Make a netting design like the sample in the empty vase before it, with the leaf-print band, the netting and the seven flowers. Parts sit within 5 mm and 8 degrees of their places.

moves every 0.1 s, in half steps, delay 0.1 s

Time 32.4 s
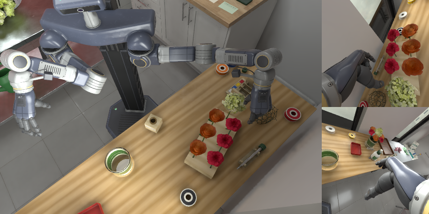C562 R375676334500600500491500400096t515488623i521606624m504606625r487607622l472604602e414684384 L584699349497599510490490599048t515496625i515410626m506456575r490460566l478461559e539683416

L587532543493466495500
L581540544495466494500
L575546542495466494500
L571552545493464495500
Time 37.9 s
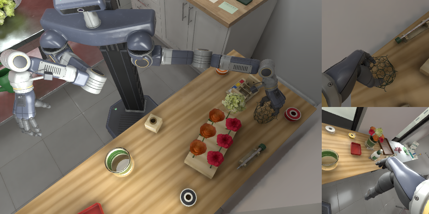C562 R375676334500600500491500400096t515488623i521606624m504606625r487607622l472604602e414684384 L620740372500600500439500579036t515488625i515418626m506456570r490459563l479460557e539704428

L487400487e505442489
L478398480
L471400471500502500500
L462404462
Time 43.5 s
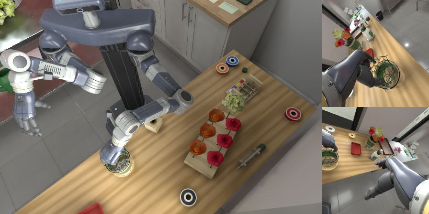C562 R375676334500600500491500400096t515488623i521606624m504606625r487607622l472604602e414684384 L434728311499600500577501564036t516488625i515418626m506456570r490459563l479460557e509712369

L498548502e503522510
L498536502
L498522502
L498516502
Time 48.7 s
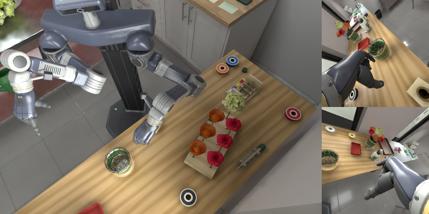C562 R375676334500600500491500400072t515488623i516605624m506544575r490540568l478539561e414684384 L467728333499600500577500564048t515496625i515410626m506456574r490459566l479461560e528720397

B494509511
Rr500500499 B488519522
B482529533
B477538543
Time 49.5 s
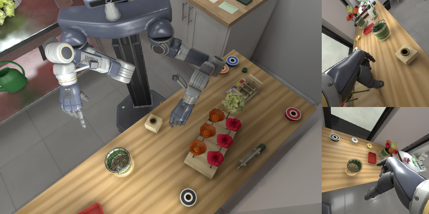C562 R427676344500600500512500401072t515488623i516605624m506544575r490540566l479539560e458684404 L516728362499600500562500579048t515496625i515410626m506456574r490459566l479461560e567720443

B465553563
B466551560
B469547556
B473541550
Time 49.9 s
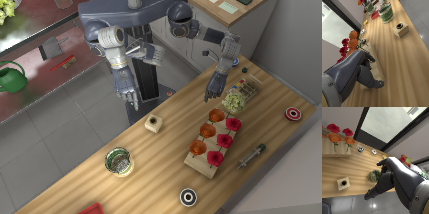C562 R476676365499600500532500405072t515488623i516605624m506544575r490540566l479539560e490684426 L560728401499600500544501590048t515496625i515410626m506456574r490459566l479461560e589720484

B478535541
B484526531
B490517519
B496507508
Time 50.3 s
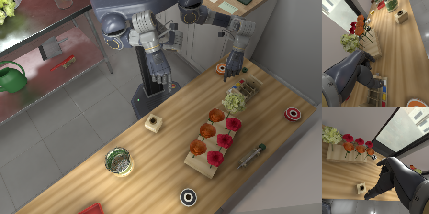C562 R496676379499600500542500409072t515488623i516605624m506544575r490540566l479539560e504684440 L576728423499600499535501594048t515496625i515410626m506456574r490459566l479461560e597720508

hold
hold
hold
hold
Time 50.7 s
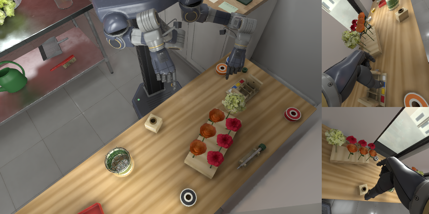C562 R496676377500600500542500409072t515488623i516605624m506544575r490540566l479539560e505684440 L576728422500600500535500594048t515496625i515410626m506456574r490459566l479461560e598720508

hold
hold
hold
hold
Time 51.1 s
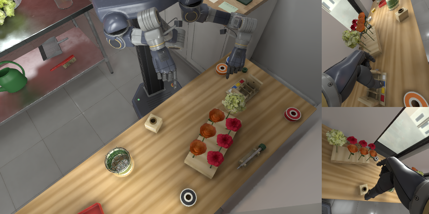C562 R497676379500600500542500409072t515488623i516605624m506544575r490540566l479539560e505684441 L577728423499600500534501594048t515496625i515410626m506456574r490459566l479461560e598720509

R496500500 L492486503494506497500
L491474507485514492500
L489470507481518488500
L487472507476522486500
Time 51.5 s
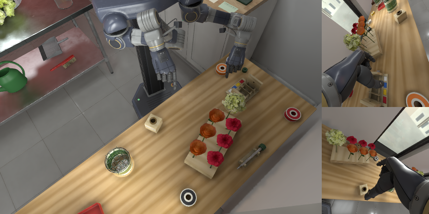C562 R496676378500600500542500409072t515488623i516605624m506544575r490540566l479539560e505684441 L576724423503600493541505591048t515496625i515410626m506456574r490459566l479461560e597721510

L487474505474524487500
L488476505476524486500
L490478505476524486500
L490478505474524487500
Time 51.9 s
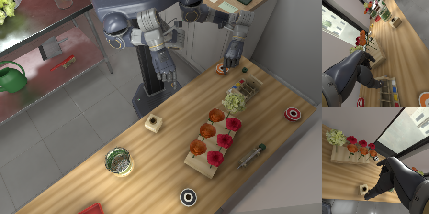C562 R496676378500600500542500409072t515488623i516605624m506544575r490540566l479539560e505684441 L573718423511595471560517578048t515496625i515410626m506456574r490459566l479461560e595725512

L491480507474524487500
L491478507476524486500e489518511
L491478507476524486500
L490476505476524486500
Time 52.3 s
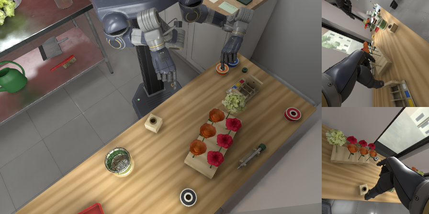C562 R496676378500600500542500409072t515488623i516605624m506544575r490540566l479539560e505684441 L572714424513587453573523564048t515496625i515410626m506456574r490459566l479461560e592730514

L490476505479522488500
L490476505481518490500
L490482503487512491500
L492486503491508495500
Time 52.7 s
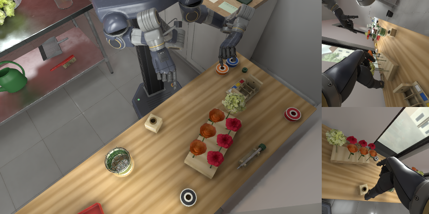C562 R496676378500600500542500409072t515488623i516605624m506544575r490540566l479539560e505684441 L571708424512577438584525547048t515496625i515410626m506456574r490459566l479461560e591733514

L494490503
hold
hold
hold
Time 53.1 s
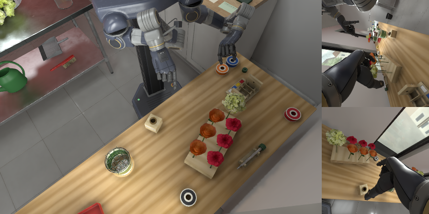C562 R496676378500600500542500409072t515488623i516605624m506544575r490540566l479539560e505684441 L570707424512576436585525546048t515496625i515410626m506456574r490459566l479461560e591733514

hold
hold
L498500502
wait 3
R496498500
R496492496496504496500
R495482488491508493500e497504486
R492470479487512489500e493510471
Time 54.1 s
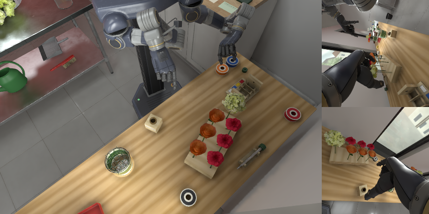C562 R496673376503600496538495408072t515488623i516605624m506544575r490540566l479539560e505685440 L570707424512576436585525546048t515496625i515410626m506456574r490459566l479461560e591733514

R491458469482518484500e490510463
R490446465476522480500e485510455
R488434463471524477500e480514446
R490422463467524473500e473516437
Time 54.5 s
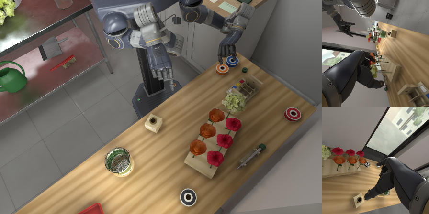C562 R495663368514597478522476406072t515488623i516605624m506544575r490540566l479539560e501687430 L570707424512576436585525546048t515496625i515410626m506456574r490459566l479461560e591733514

R492416465463522470500e466520431
R499414470462518468500e458520426
R507414475462514468500e447520421
R518422482465510470500e439520422
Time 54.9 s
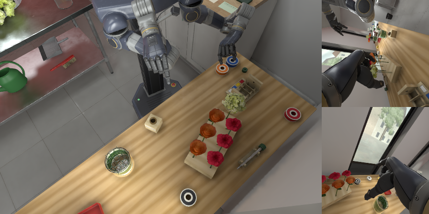C562 R497643360530581450500447415072t515488623i516605624m506544575r490540566l479539560e492690413 L570707424512576436585525546048t515496625i515410626m506456574r490459566l479461560e590733514

R531438487467502471500e431520423
R543458489473496475500e422524426
R551482488481492476500e412522431
R558508482490488481500e409518439
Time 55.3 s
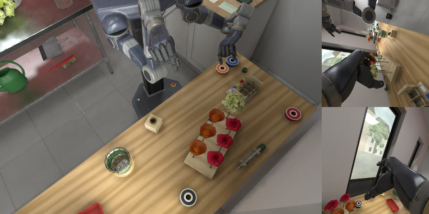C562 R507633357543563435489433427072t515488623i516605624m506544575r490540566l479539560e475694397 L570707424512576436585525546048t515496625i515410626m506456574r490459566l479461560e591733514

R559536472500488484500e402516446
R552562458510488485500e399512455
R540582441519492486500e397510463
R523598429527498485500e400504472
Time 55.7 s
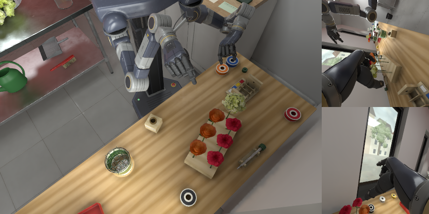C562 R520648346555562444487441421072t515488623i516605624m506544575r490540566l479539560e454697387 L570708424512576436585525546048t515496625i515410626m506456574r490459566l479461560e590733514

R503606419533504484500e401502480
R483608413534508482500e408498488
R462610412536514480500e409494494
R449604417534518478500e421492498
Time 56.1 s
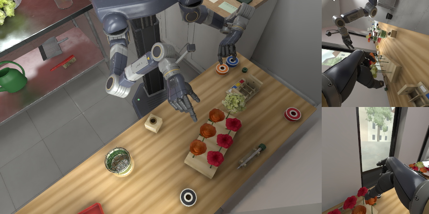C562 R518670329559567455475462411072t515488623i516605624m506544575r490540566l479539560e433696384 L570707424512576436585525546048t515496625i515410626m506456574r490459566l479461560e591733514

R440596426532520478500e430496503 Le500496502
R437584436528520481500e438494507
R438572446524520483500e450494507 L498500502
R443560458521518486500e464496506
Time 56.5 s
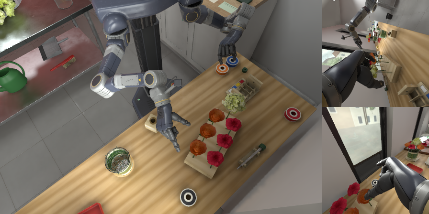C562 R505690314563567461457487410072t515488623i516605624m506544575r490540566l479539560e419695385 L570707424512576436585525546048t515496625i515410626m506456574r490459566l479461560e591733514

R455544471515514488500e474496505
R468530481509510491500e480496504
R483516492506506495500
hold
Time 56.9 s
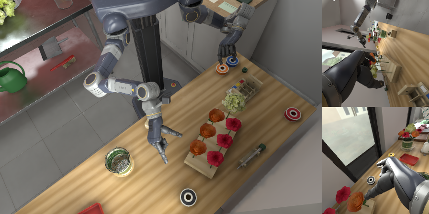C562 R498697309564566461450498414072t515488623i516605624m506544575r490540566l479539560e414695386 L570708424512576436585525546048t515496625i515410626m506456574r490459566l479461560e591733514

R498498502
hold
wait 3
R498496504
hold
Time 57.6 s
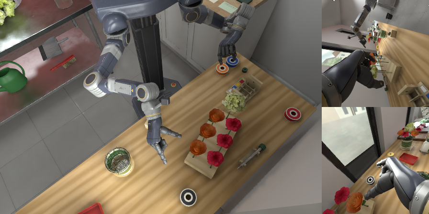C562 R498697309564566461450498414072t515488623i516605624m506544575r490540566l479539560e414695386 L570707424512576436585525546048t515496625i515410626m506456574r490459566l479461560e591732514

hold
hold
R507524511t500505501i500495501
R517552524t500512501i500489501
R524576532t500512501i500488501e500544504
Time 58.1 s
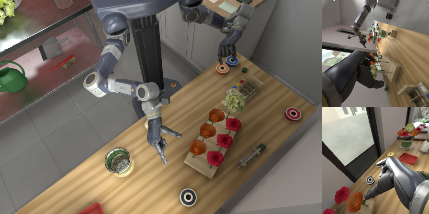C562 R499701311564566461450498414068t515491624i516602625m506544575r490540566l479539560e414698386 L570707424512576436585525546048t515496625i515410626m506456574r490459566l479461560e591733514

R528590537t500511498i499487494e506546503
R532598537t500510493i500487487e511550505
R536598532t500513485i501487483e517554506
R535588526t500511485i501489488e523546506
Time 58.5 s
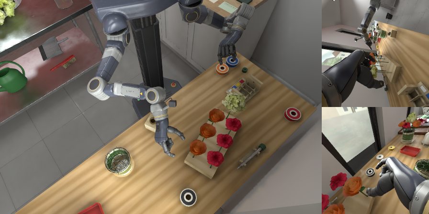C562 R506721318564566461450498414042t515507620i515583616m506544575r490540566l479539560e416709388 L570707424512576436585525546048t515496625i515410626m506456574r490459566l479461560e591732514

R532576521t501512489i501489495e526536503
R524554514t501507496i500501500
R515534510t500504498i500499499m500500499r500500499l500500499
R507514505t500502499i500497499m500499500r500501500
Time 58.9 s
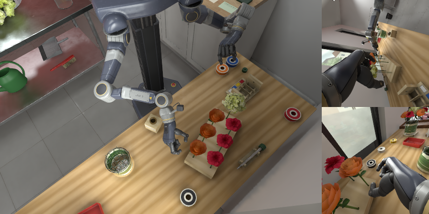C562 R512736322564566461450498414025t516520607i516575608m506544575r490540566l479539560e419716389 L570708424512576436585525546048t515496625i515410626m506456574r490459566l479461560e591732514

R500504502t500503499r500501500
Rr500500501
Rt501503500
hold
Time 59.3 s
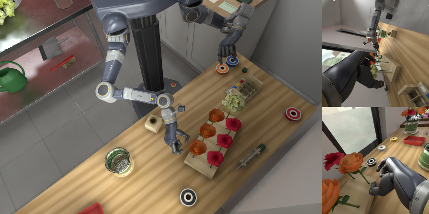C562 R513737322564566461450498414019t516523606i517570607m507543575r490540566l479539559e420716389 L570707424512576436585525546048t515496625i515410626m506456574r490459566l479461560e591732514

Rt500499500i500499500
Rt500502499i501496499m500500498r500500498l500500499
Rt500500499i500499500m500501500r500500499l500500501
Rt500503499i500497499m500500498r500500498l500500499
Rt500500501i499502501m500500501r500500501l500500501
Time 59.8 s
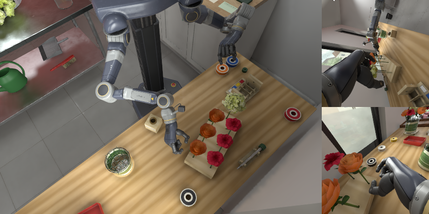C562 R513737322564566461450498414015t517525606i517567607m507543573r490540565l478539559e420716389 L570707424512576436585525546048t515496625i515410626m506456574r490459566l479461560e591732514

R500498500t500503501i500499501
R513498493t500501500i500499500m500500501r500500501
R529500485498500500500t500502500i500498500
R534502480t500502499i500498499
R534500480t500499500i500500501e539486492
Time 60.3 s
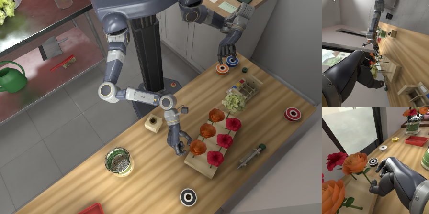C562 R519738318564566461450498414012t517527606i517566607m507543574r490540566l478539560e426715388 L570707424512576436585525546048t515496625i515410626m506456574r490459566l479461560e591732514

R528500483t500502500i500498500m500500499r500500499l501500499
R525500487t501500501i500500501m499500500r499500500l501500500
R519498490r500500501
R513498493i500501500m500500501r500500501
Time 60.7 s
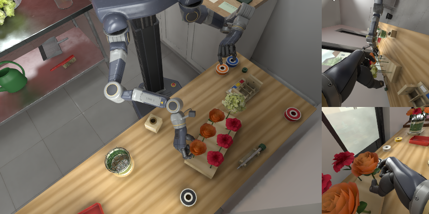C562 R525738315564566461450497414012t518528607i517566608m506543574r490540566l479539560e432713387 L570707424512576436585525546048t515496625i515410626m506456574r490459566l479461560e591732514

R506498497
R500498500
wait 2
Rt500505500i501496500
Ri501495500
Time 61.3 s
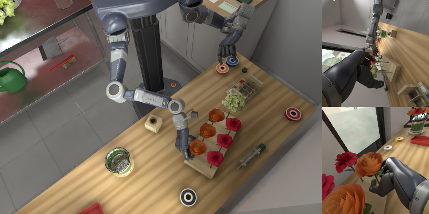C562 R525738315564566461450497414012t518528607i517567608m506543574r490540566l479539560e434713387 L570707424512576436585525546048t515496625i515410626m506456574r490459566l479461560e591732514

hold
Ri500495500
Ri500495500
Rt500501499i500495500
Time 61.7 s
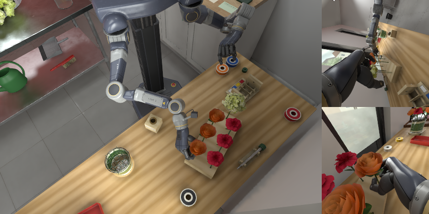C562 R525738315564566461450497414004t518533607i518560608m506543574r490540566l479539560e434713387 L570707424512576436585525546048t515496625i515410626m506456574r490459566l479461560e591733514

Rt500503500i501495500
Rt500504500i501495500
Ri501495500
Rt500503500i500496500
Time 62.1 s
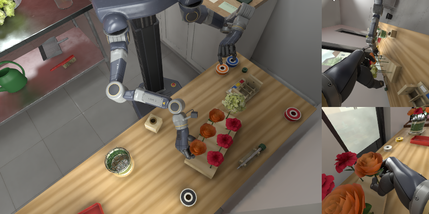C562 R525738315564566461450497414000t518536607i519554608m506543574r490540566l479539560e434713387 L570707424512576436585525546048t515496625i515410626m506456574r490459566l479461560e591733514

Rt500500499i500499499m500500499r500500499
Rt500502497i500497497m500500497r500500497l500500498
hold
Rt501504498i501496498m500500497r500500497l501500497
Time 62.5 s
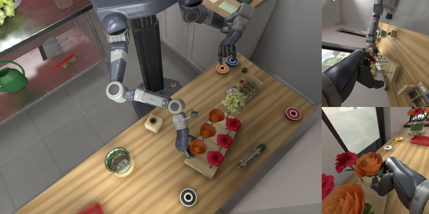C562 R525738315564566461450497414000t518536606i519553607m506543573r490540565l479539559e434713387 L570707424512576436585525546048t515496625i515410626m506456574r490459566l479461560e591733514

Rm500500497r500500497l501501497
Rt500504499m500500497r500500497
Rm500500497r500500497l500500498
Rm500500497l501499499
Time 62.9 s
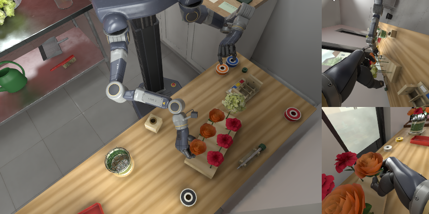C562 R525738315564566461450497414000t517536606i520553608m507543569r490540561l479540555e434713387 L570707424512576436585525546048t515496625i515410626m506456574r490459566l479461560e591733514

hold
Rt501503499
hold
hold
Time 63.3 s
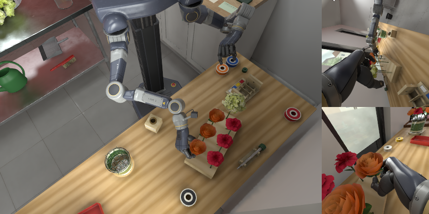C562 R525738315564566461450497414000t517536606i520553608m507543567r490540560l480539554e434713387 L570707424512576436585525546048t515496625i515410626m506456574r490459566l479461560e591733514

hold
hold
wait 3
R498472502
R498446502
